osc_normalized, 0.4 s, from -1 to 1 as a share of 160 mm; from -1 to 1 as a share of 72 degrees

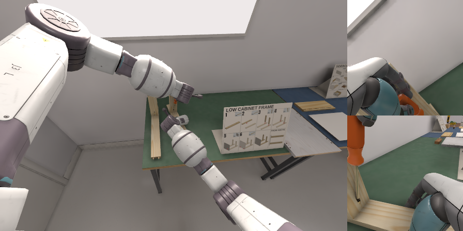R 752 -13 820, 50 21 -84, 38 -93 -1, 34, tips 22 20 153, 22 94 154, 9 55 79. L 799 6 1023, 34 17 -93, -92 -15 -37, 10, tips 25 -44 152, 35 -77 155, 8 -72 153. Base. Head 2 46. Camera 123 3 1538, 70 3 -72, 4 -100 0

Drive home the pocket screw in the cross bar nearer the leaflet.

[0.000, 0.000, 0.000, 0.000, 0.000, 0.000, 0.68, 0.000, 0.000, 0.000, 0.000, 0.000, 0.000, 0.000, 0.000, 0.000, -0.008, 0.006, 0.001, 0.091, 0.037, -0.282, 1.00, -0.009, 0.000, 0.000, 0.005, -0.007, 0.000, 0.000, 0.000, 0.000, 0.000, 0.000, 0.000, 0.000, 0.000]
